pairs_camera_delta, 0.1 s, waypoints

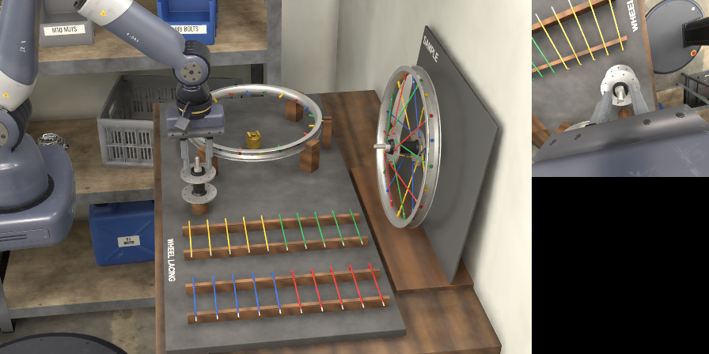R -138 -29 1644, 0 83 56, -99 7 -10, 34. Base. Camera 1036, 0 -83 -56

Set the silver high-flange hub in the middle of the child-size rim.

position x=+0 y=+2 z=+1 | base forward=+0 left=+0 turn_left=+0.0
